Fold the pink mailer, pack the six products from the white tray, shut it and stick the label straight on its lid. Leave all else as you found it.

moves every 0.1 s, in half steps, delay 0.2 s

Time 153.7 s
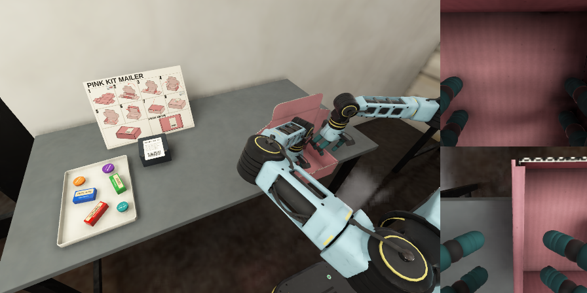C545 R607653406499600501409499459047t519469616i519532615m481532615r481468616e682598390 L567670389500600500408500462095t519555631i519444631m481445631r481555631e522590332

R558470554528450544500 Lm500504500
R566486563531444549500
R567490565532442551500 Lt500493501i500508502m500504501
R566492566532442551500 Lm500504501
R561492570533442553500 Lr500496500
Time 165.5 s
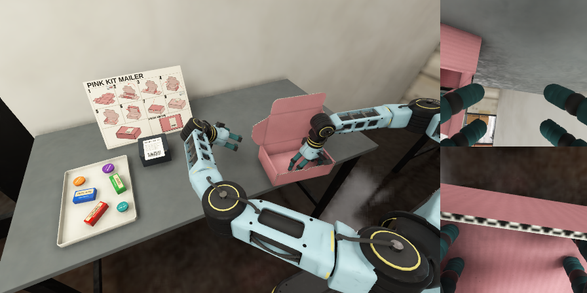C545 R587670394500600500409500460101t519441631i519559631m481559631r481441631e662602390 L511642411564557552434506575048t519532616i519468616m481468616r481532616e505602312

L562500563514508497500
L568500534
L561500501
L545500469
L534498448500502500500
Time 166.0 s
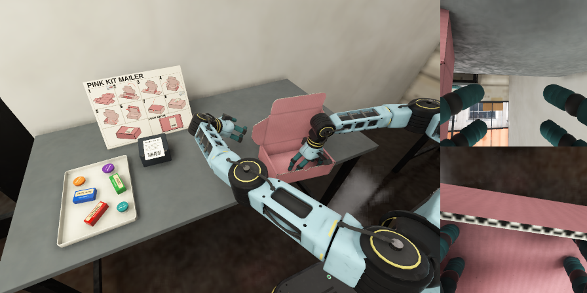C545 R587670394500600500409500460102t519441631i519559631m481559631r481441631e662602389 L521642422568550553439499579048t519532615i519468615m481468615r481532616e514605323

L531500436500506500500
Rm500499501 L534500437500510500500
L544502445499514498500
L554500456499518498500m500499501
L564500471499520498500
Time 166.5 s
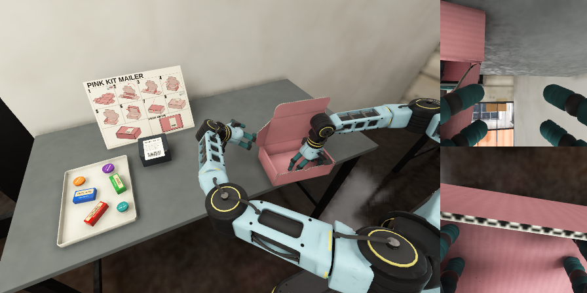C545 R587670394500600500409500460101t519441631i519559631m481559631r481441631e662602390 L529642409570550550442499582048t519532615i519468615m481469615r481532616e503605307

L570500484500520500500m500498501
L572502501500518500500e510496520
L571500512500516500500
Rr500503501 L552500515m500495502
Lm500495502
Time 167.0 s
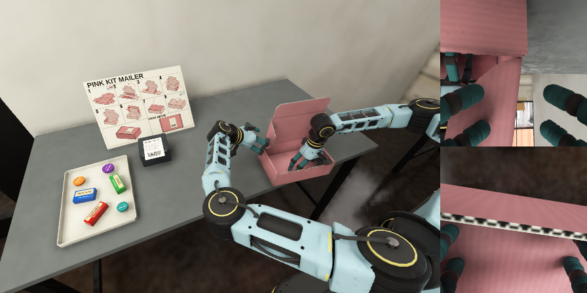C545 R587670394500600500409500460102t519441631i519559631m481559631r481441631e662602390 L543642405577550540454499589048t519532615i519468615m481471614r481532616e503605308

Lm500495501
Rt500501500 Lm500497501
Ri500501501
L504500503t500495496i500505496m500504497r500495496
L516502510498504501500m500505496
L530504516497506499500i500504496m500505496
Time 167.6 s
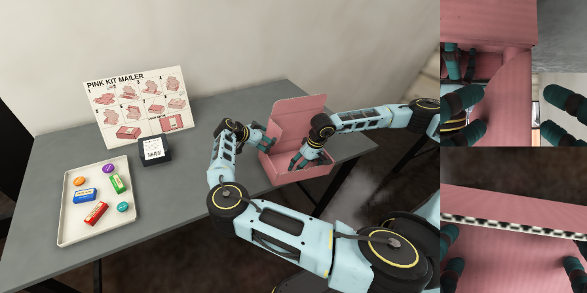C545 R587670394500600500409500460102t519441631i519559631m481559631r481441631e662602390 L547641406578549539456499590046t519531614i519469615m481468615r481531615e504605310

L536506520497506499500t500497497i500503497m500503497r500497497
L531506518498506501500t500497498i500503498m500503498
L525504515t500497498i500503498m500500501r500497498
L518502514500504500500t500501501i500504499m500499501r500497499
L514500511r500496499
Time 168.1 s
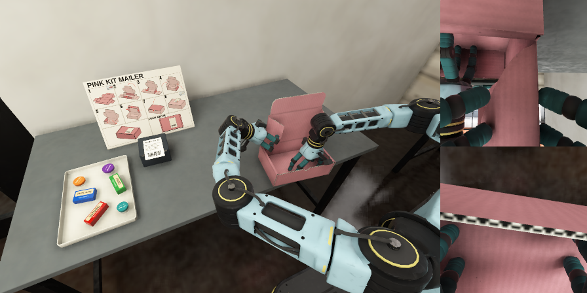C545 R587670394500600500409500460101t519441631i519559632m481559631r481441631e662602390 L553642410580550534461500592034t519525610i519475610m481474611r481526610e508606315

Ri500500499 L512500510i500504499
L512502510i500505499r500494499
L512502510i500505500
Rm500499500 L510502511i500505500r500495500
Rt500501501 L509502509i500505500r500499500
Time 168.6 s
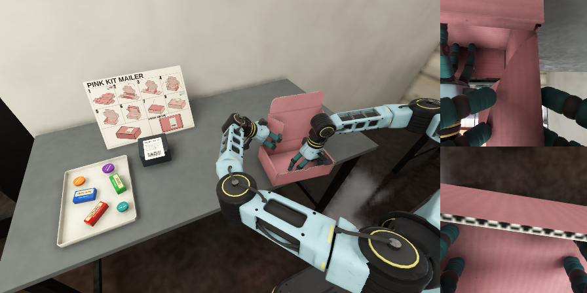C545 R587670394500600501408500460102t519441631i519559631m481559631r481441631e662602390 L555642411580549533462500592030t519526611i519481609m481473611r481520609e510606318

L506502508i500505500r500501500
Ri500500501 L505502506i500505500
L505500506i500501500m500501500r500499500
Lt500497499i500503498m500505498r500494498
Lm500506498
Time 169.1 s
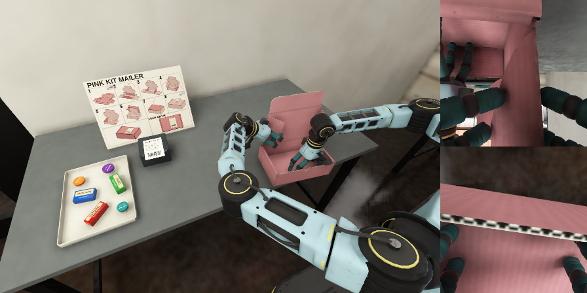C545 R587670394500600501408501460102t519441631i519559631m481559631r481441631e662602389 L556642413580550533461500592024t519526611i519487609m481473611r481519609e511606319

L501502502t500497499i500503498m500505498r500495498
Lt500497498i500505498m500504498r500495498
Lt500496497i500508497m500505496r500492497
Lt500496497i500508497m500505496r500492497
Rm500498501 Lt500496498i500508497m500505497r500492497
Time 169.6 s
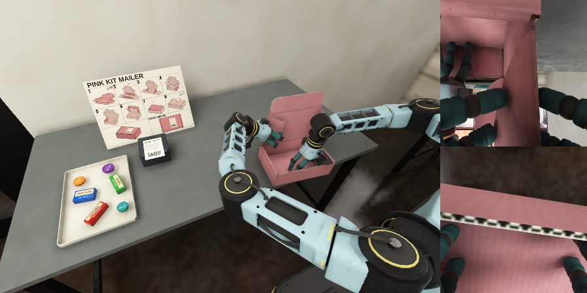C545 R587670394500600500408500460102t519441631i519559631m481559631r481441631e662602389 L557642413580550533461500592016t519522608i519489608m481479609r481513608e511606319

Rt500501500 Lt500496499i500507497m500504498r500493497
Lt500496499i500507497m500504499r500493497
Ri500499501 Lt500496498i500508496m500504498r500493496
Lm500504499
Rm500498501 Li500509495m500503499r500493495
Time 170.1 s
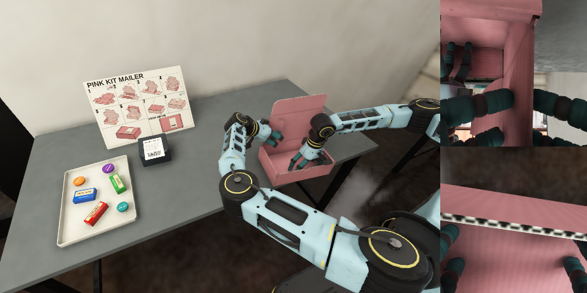C545 R587670394500600501408500460102t519441631i519559631m481559631r481441631e662602390 L557642413580550533461501592007t519516607i519493608m481485605r481508608e511606319

Lt500498498i500509493m500503498r500492494
hold
L496500500t500500499i500505496m500501500r500495496
L487500495t500506503i500493501m500494504r500506501
L478500491t500511504i500482503m500488506r500516503
Rr500502501 L471500487t500511505i500480504m500487506r500518504
L462500485i500484503m500488504r500517503
L452500483m500491502r500508501
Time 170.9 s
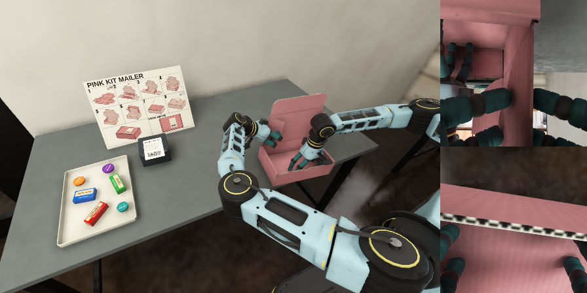C545 R587670394500600501408500460102t519441631i519559631m481559631r481441631e662602390 L554642412580550534461500592022t519522610i519484610m481480609r481517610e509606317

L440498482m500494501r500503500
L437498480i500499500
R499498498 L436496473493496504500
R494460496m500498501 L438496464483488506500m500499500
R492412493 L455492449466476512500m500501499
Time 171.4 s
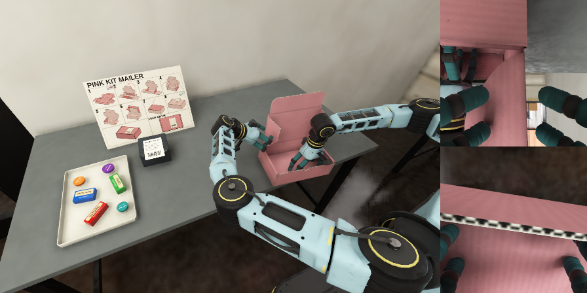C545 R587670394500600500408500460102t519441631i519559631m481559631r481441631e662602390 L542642408580550534461500592038t519527612i519473612m481472613r481527612e506606313

R497372488r500500499 L477488435451464517500
R529370481500498500500t500499500i500500499m500501499r500499499e526438507 L499488425439456521500
R567390478500496500500r500498499 L508492425435450523500
R607422481499494498500 L510494430434450524500
R631448481499494498500i500501500 L512496434434450524500
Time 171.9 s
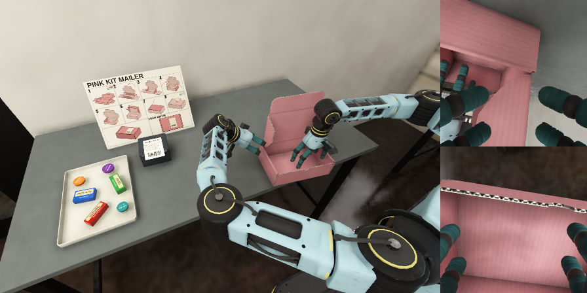C545 R588650392500600501409501459100t519442631i519558631m481558632r481442631e667591391 L534641395565568532439522576038t519527612i519473612m481472612r481527612e499595300

R644464481497490499500 L518500440435448521500
R648468479497484499500 L526508447438442519500
R649468481496472497500 L538518459444436518500
R647464482498460496500 L551528473451432517500
R648462483498452496500 L558544487459434516500e520478546
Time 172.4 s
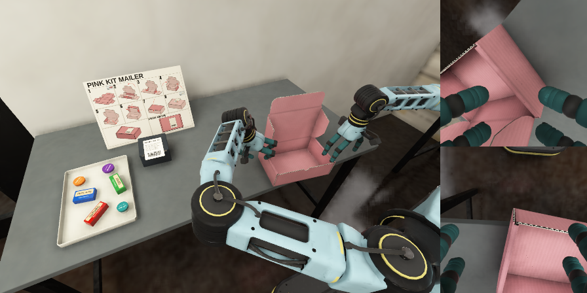C545 R617639387499600501412500452102t519441631i519559631m481558631r481441631e697588386 L537641382542589516412537529038t519527612i519473612m481473612r481527612e498587298

R647462486498448496500 L559556498467438514500
R647462486498446496500 L546564504478454511500
R647460486498446496500 L533566508489474505500
R646460484498446496500 L518568509
R643460483498448496500 L512566510
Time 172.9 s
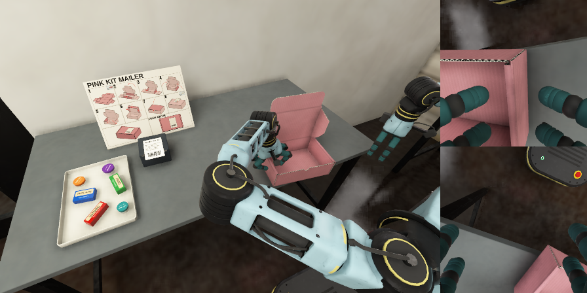C545 R649630385499600501436500423102t519441631i519559631m481558631r481441631e725589366 L549653380527596507407528478038t519527612i519473612m481473612r481527612e503585308

R609470487498460496500 L507550505
R560482491 L504528503
hold
R504498498501498497500
hold
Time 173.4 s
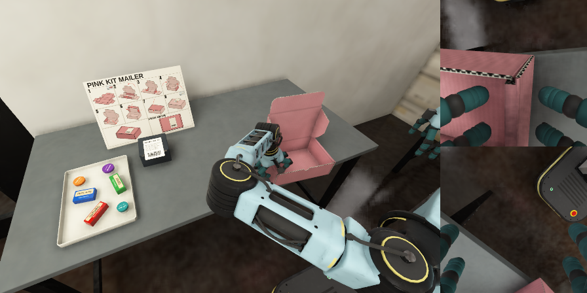C545 R673624382500600500462500408102t519441631i519559631m481558631r481441631e736590347 L551664382527596506407528476038t519527612i519473612m481473612r481527612e504589312

hold
hold
hold
hold
R500498496 L500500496
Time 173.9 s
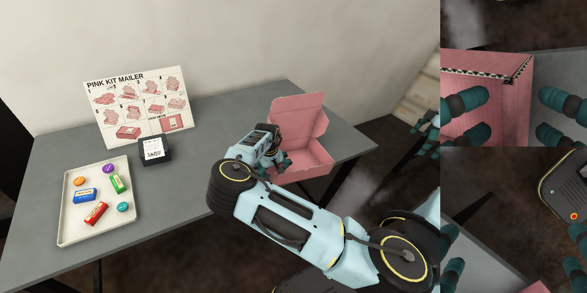C545 R673624382501600500462501408102t519441631i519559631m481558631r481441631e737590347 L551664382527596507407528476038t519527612i519473612m481473612r481527612e504589312

hold
hold
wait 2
Lt500498498i500503498m500503498r500497498
hold
L501498497t500498498i500502498m500503498r500497498
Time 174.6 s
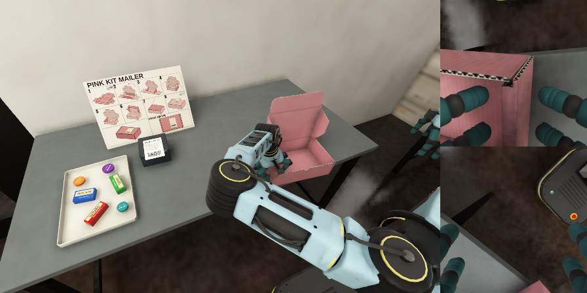C545 R673624382501600500462501408102t519441631i519559631m481558631r481441631e737591346 L551664382527596507407528476035t519525610i519475610m481475610r481525610e504589312

Lt500497499i500503499m500503499r500497499
Lt500496499i500503499m500503499r500497499
Lt500496499i500503499m500504499r500496499
Lt500495500i500506500m500505500r500495500
Lt500495500i500505500m500505500r500495500
Lt500495500i500505500m500505500r500495500
Lt500495500i500505500m500505500r500495500
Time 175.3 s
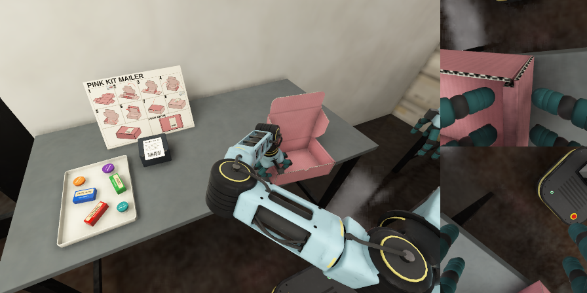C545 R673624382501600500462501408102t519441631i519559631m481558631r481441631e737591346 L551664381527596507407528476024t519520609i519480609m481480609r481520609e504589312

Lt500495500i500505500m500505500r500495500
L503500496t500495500i500505500m500505500r500495500
L513500491500496500500t500495500i500505500m500505500r500495500
L526500485500494500500t500495500i500505500m500505500r500495500
L533498482500492500500t500500499i500501499m500501499r500499499
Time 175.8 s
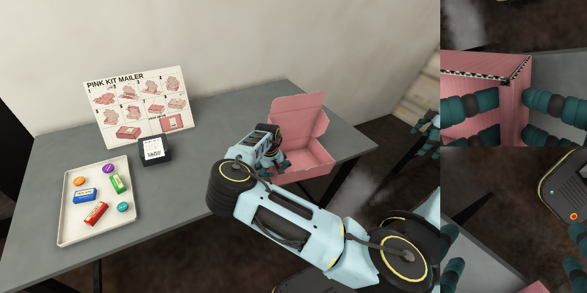C545 R673624382501600500462501408102t519441631i519559631m481558631r481441631e737591346 L551664381527596507407528475009t519512609i519487609m481487609r481513609e504589312

L537500480500492500500t500498498i500505496m500504497r500496497
L538500482500492500500t500496496i500508493m500507494r500493494
L538500482500492500500t500494495i500510492m500509493r500491493
L537498480500490500500t500495496i500509493m500508494
L537498480500490500500r500492495
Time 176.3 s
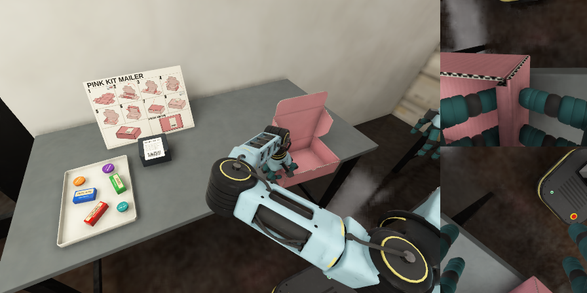C545 R673624382501600500462501408102t519441631i519559631m481558631r481441631e737591346 L559664378526596508409527470006t519510608i519489609m481489608r481511608e504588312

L537498480500492500500i500508494
L536498482502492499500
L525498488
hold
L503498496499500498500
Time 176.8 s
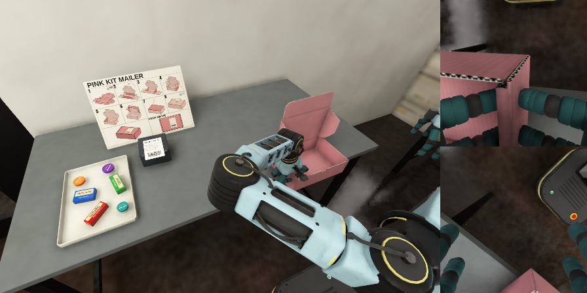C545 R673624382501600500462501408102t519441631i519559631m481558631r481441631e737591346 L567664374525596510411527463005t519510608i519489608m481489608r481511608e505587314

hold
hold
hold
B503504500
B508512500
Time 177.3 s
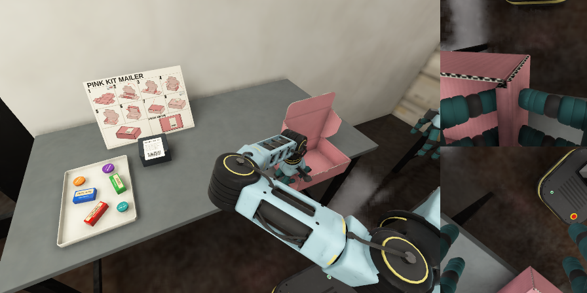C545 R673624382501600500462501408102t519441631i519559631m481558631r481441631e737591346 L568664374525596510411527463005t519510608i519489608m481489608r481511608e505587314

B513522500
B518530501
B523537501
L496500497 B527544501
B531550501
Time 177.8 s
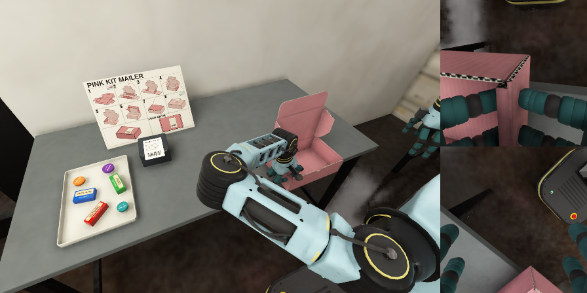C545 R661624384501600500462501408102t519441631i519559631m481558631r481441631e722590350 L556664376525596510411527463005t519510608i519489608m481489608r481511608e491587316

B533554501
B535557501
B536559501
B537559501
B536558501
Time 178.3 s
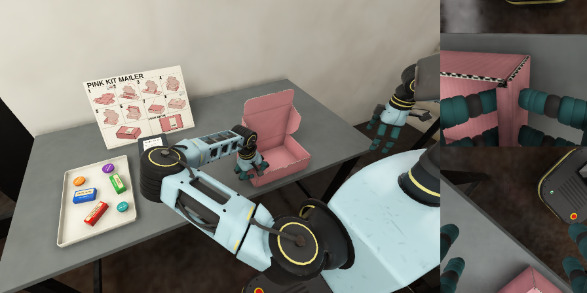C545 R628624389501600500462501407102t519441631i519559631m481558631r481441631e689590355 L523664380525596510411527462005t519510608i519489608m481489608r481510608e458587321

B534556501
Lt500496498m500508494 B532552501
B529547501
B525540501
B520533501
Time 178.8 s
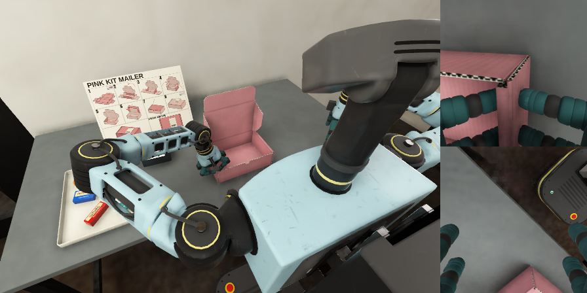C545 R593624394501600500463501407102t519441631i519559631m481558631r481441631e655591360 L488664385526596510412528462005t519510608i519489608m481489608r481510608e424587325

B515525501
B510517500
B505508500
hold
hold
